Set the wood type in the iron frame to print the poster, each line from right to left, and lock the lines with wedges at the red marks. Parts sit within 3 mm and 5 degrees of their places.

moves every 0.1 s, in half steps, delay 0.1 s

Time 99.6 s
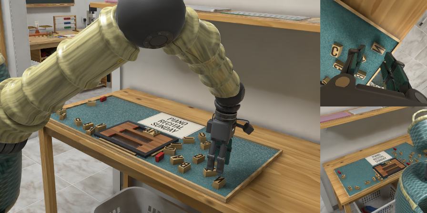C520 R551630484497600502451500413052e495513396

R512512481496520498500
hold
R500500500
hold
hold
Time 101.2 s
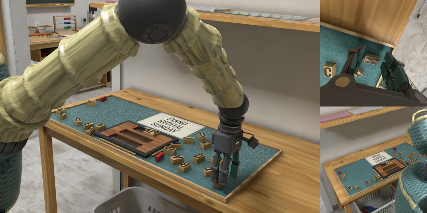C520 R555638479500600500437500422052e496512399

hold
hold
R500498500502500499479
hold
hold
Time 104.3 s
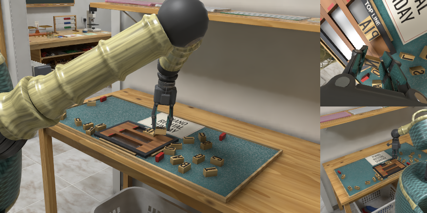C520 R504627556492600499599508508041e513521447

R437502577500426504500e502518590
R440510571499430503500e499522587
R449518563499438503500
R464520545499456503500
R476516526501472502500
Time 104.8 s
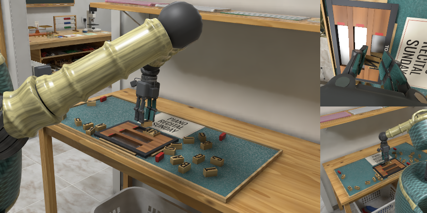C520 R489629574492599492576511563041e513526471

R488508512
hold
R502500499500500500500
hold
R500502500
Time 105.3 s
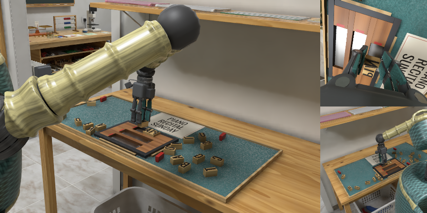C520 R485632579492599491564512576041e512528476

R501512497498500501500
R502522496
R503524498
R500520500
R500512504
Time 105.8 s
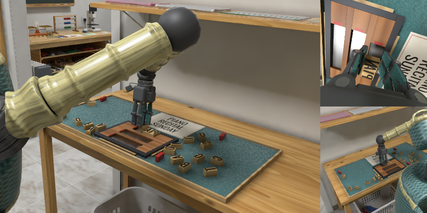C520 R486636579492599490563513576041e513530477

R504504507501500497500
R503506501508500493500e502500492
R500510496514498489500
R500512493514498489500
R500510493508500493500
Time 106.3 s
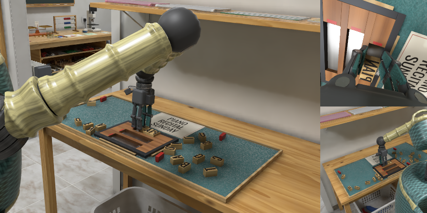C520 R486638579497600495564506577041e513529476

R500508496503500498500
R501504497
hold
hold
R500500500500500500500
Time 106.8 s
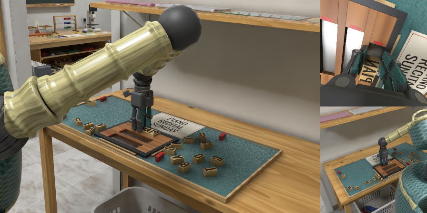C520 R486639578499600500564500577041e513528474

hold
hold
hold
R500500500500500500500
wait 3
R500500500500500500510
R500500500500500500506
hold
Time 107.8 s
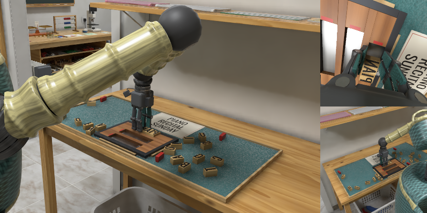C520 R486639578499600500564500577041e513528474

hold
R498496501
R499482498499500498500
R501468497499498498505
R504458491500490500500
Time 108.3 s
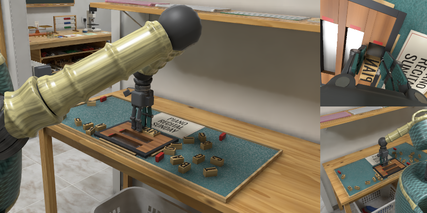C520 R486638578500600500564500577047e513527473

R509458483502480503500
R519470465505462509500e525522433
R529482450504446511500e539544416
R535492442504436514500e539556414
R536500439503430517500
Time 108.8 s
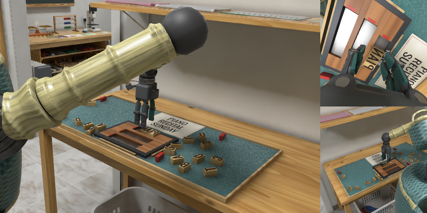C520 R490629571495600502541500591052e517530459

R533502438503428517500
R533500438501428518500
R536500439496428516500e518546452
R536500439493428516500e514542466
R535500442493428516500e511532475
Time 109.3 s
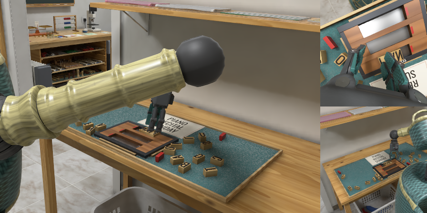C520 R500629554480598495475500597052e524544441

R534500440492426514500e508524486
R534500440488426512500e505516492
R531500442486428511500e503510498
R528500446486434508500
R525500452487442505500
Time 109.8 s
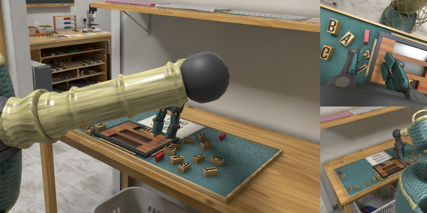C520 R509629539478594475424500565052e526550435

R517504466490458503500
R509506480494474501500
R505504492496488500500
R501500497497496499500
hold
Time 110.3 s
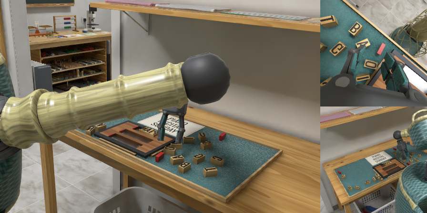C520 R514630529487591460404499529052e526551435

R498498501
hold
hold
R499514503500502500500
R499526503
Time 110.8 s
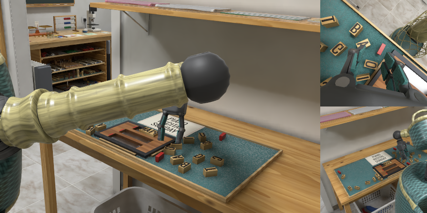C520 R514630529488591460404500529052e526550435

R500530500e505516504
R500526500e505518501
R498522501
R498516501
hold
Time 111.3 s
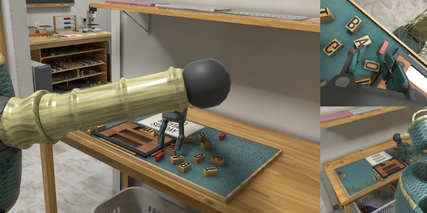C520 R514637529487591460405500530052e527554436

hold
R500500500500500500479
hold
hold
hold
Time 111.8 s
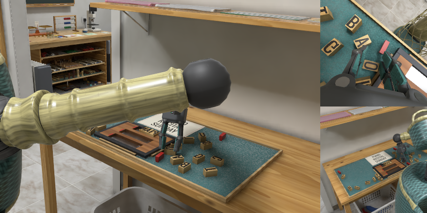C520 R514638529487591460405500530041e527554437

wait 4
R497500499
hold
hold
hold
R500478500
R498458501499502498500
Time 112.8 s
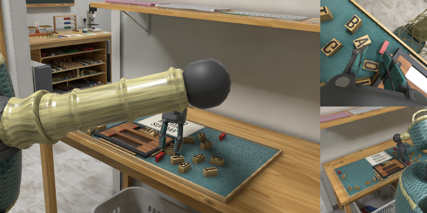C520 R514638529487591460405500530041e527554436

R494448506501506497500
R488454512500512500500
R479464527499530498500e497488514
R467474543498546497500
R457486556498560497500
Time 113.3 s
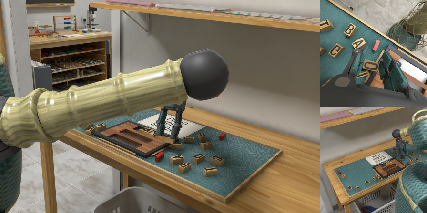C520 R511626533482591462411501545041e525549437

R451496566498570497500
R449500570498574497500e498492536
R451500574498576497500e499494529
R453502573497576499500
R455502573497576499500
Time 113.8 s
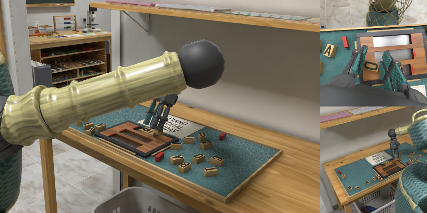C520 R498625551464591477457506590041e524545447

R458500574497576499500
R460500573497576499500e492482521
R460500573497574499500e490480522
R464502573497574499500e487474522
R466508567498570501500e486472523
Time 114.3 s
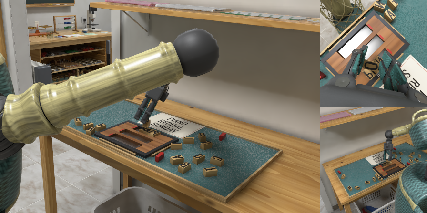C520 R487625571457590502525510596041e522540455

R472514559498562501500e485472525
R481518542500546500500e487480522
R489518525500528500500
R495512510500514500500
R498502504
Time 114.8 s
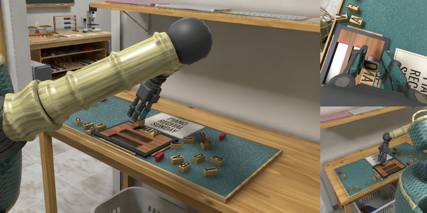C520 R481629583460590518563513577041e518534461

hold
hold
R503512498503500501500
R505522497504502502500
R503526498
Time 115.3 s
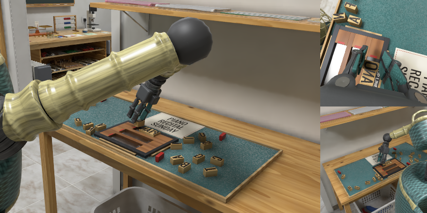C520 R481631583460590520564512576041e519534461

R500520500
R500512504
R504504507502500496500
R503504501508500493500
R500508496514500489500
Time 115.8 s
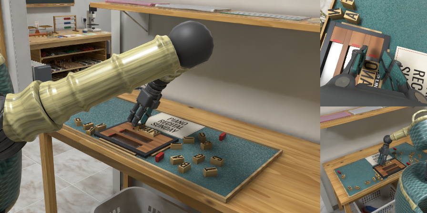C520 R482635583461589521565510576041e519537462

R500512493514500489500
R502512492509500492500
R503508493
R501502497
hold
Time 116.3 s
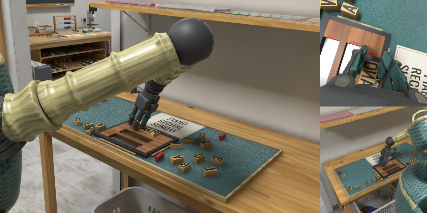C520 R482637582467590529565499576041e519534458

hold
R500500500
hold
hold
hold
R500500500
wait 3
R500500500500500500510
R500500500500500500507
hold
hold
R498496501
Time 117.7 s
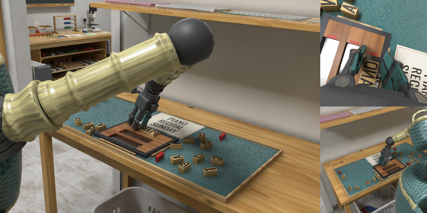C520 R482637582467590529565499576048e519534458

R499482498
R499466498500502500504
R488462503498510497500
R474468511494520494500
R456480520490534492500
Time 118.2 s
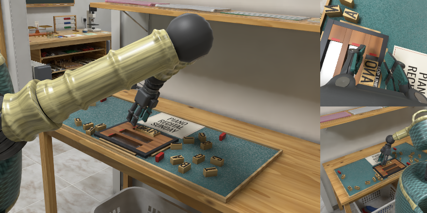C520 R481631582468590530567499574052e517530457

R445492526488548491500e419394574
R438496528486554492500e410402587
R436498529485556490500e416426585
R436500529483558491500e425448585
R432498534483562494500e437468586
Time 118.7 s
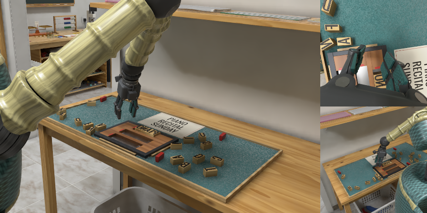C520 R466629588488595528592500539052e497506475

R427498537482566497500e450488588
R421500540479570501500e438490595
R418500542479574503500e412480602
R415498544479576503500e402482598
R416498543479576508500
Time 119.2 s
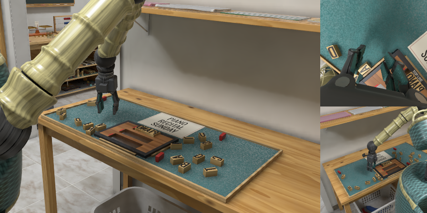C520 R446629598502599512597501477052e478500501

R421500543481576511500
R421500543483576515500
R418500542485578518500e458516555
R420500541489576521500e472518543
R423500539492576521500e474512534
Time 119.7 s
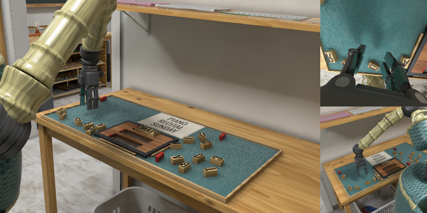C520 R423629610493600495558500418052e458501521

R420500538494576522500e476508526
R419500539498578524500e477502516
R421502536503576524500e476496510
R426500533506572522500e473488505
R431500529508568521500e468484501
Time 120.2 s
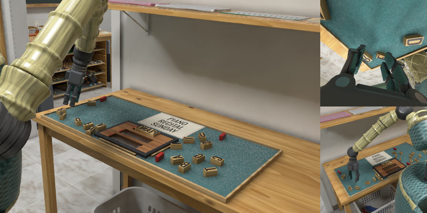C520 R401629620470595503490500401052e450502528

R446502523508554516500e471488501
R467506515506534510500
R486504508505516504500
R496502500501506502500
hold
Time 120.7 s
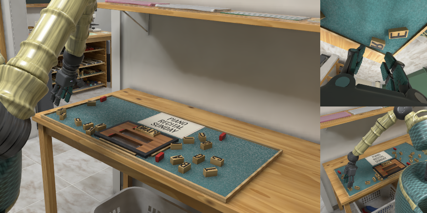C520 R389630626464591521450500413052e442499529

hold
hold
hold
R497512499503498501500
R496526498
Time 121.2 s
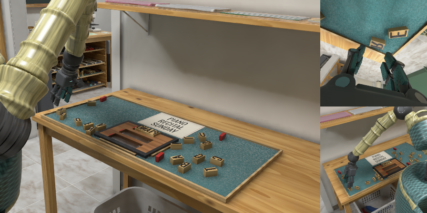C520 R389630626464591521450500414052e442499529

R498530497
R499524498
R499520498
R500516500
R501510502
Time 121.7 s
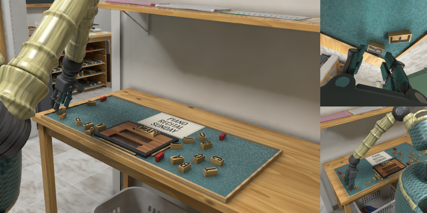C520 R388637625463590522450501413052e443502532

hold
hold
R500498500500500500479
hold
hold
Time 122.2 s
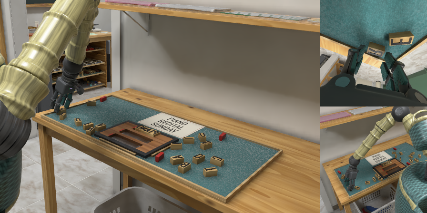C520 R388638625463590522450500413048e443503532

hold
hold
hold
R499478498
R501458497
R506450494500494500500
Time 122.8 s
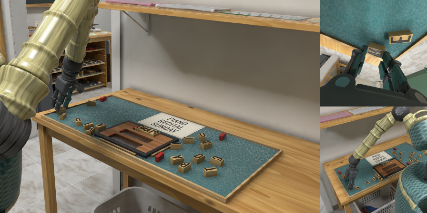C520 R388635625463590522450501413041e443502531

R516456488500486500500e527488472
R537466473500468500500e565504468
R558476453500450500500e598520462
R578488439500436500500e618538460
R589498430500426500500e621550458
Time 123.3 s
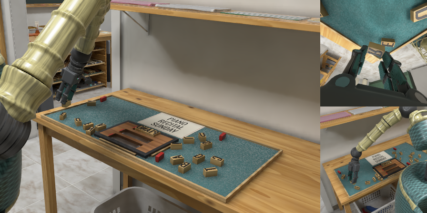C520 R398625618459591512477502403041e455500523

R594502427501420502500e613554458
R596502426501420502500e597550460
R597500428502420499500e584546461
R600500429502420499500
R600502429501420502500
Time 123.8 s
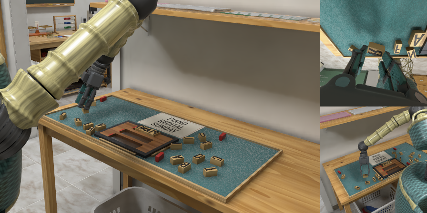C520 R424625598461591485547505412041e484513511

R600502429499420503500e550532463
R600500429498418501500e546530463
R599500432498418501500e542524461
R599500432499420503500e537516457
R600500433499420503500e534512452
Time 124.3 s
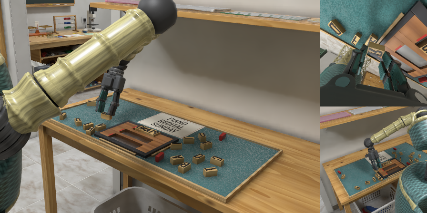C520 R451625580479591463594508467041e498521499

R600500433499420503500e532512448
R601502435498420501500e532510444
R599500436498418501500e530508438
R596502438497420502500e531508430
R591508441497426502500e530510429
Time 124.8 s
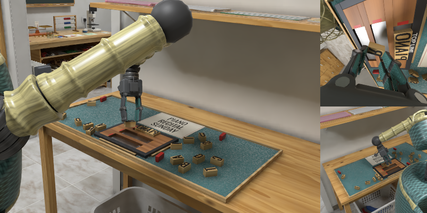C520 R479625562508590458591510540041e508525483

R581514449498434501500e526512431
R557518463498450501500e519512449
R533516478498468501500e512510469
R514510492499484498500e506506487
R503504498e502502496
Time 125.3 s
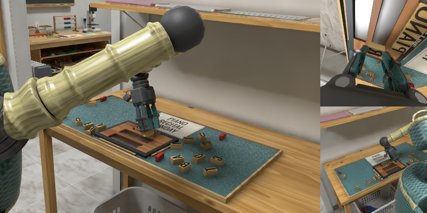C520 R495629552525590464564512576041e514528468

hold
hold
R500512500497500499500
R500524500
R500526500497500499500
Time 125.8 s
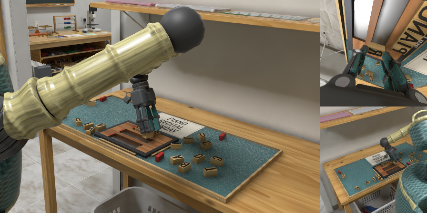C520 R495631552526590464564512576041e514529468

R500520500
R502510503
R504504507503500498500
R499504503509500492500
R496508498513500487500e502498485
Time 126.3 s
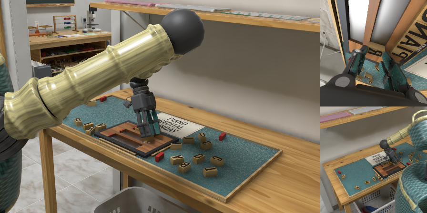C520 R496635552527589464564511576041e514530471

R499512494513500490500e504502484
R502514492509500495500
R501508495505500497500
hold
hold
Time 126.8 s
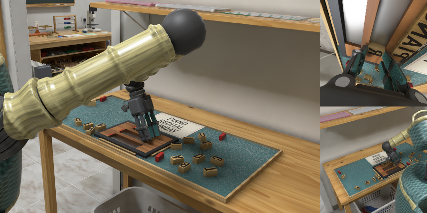C520 R495637551533590472564500577041e515530467

R502500499499500498510
R502500499499500498506
hold
R498500501
R497498499
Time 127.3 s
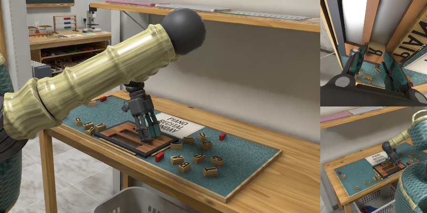C520 R496637550534590472564500577047e515529468

R499482498
R498466501500502500505
R489460509501508502500e493486497
R474466518501518502500e493490511
R452482533505536504500e488492538
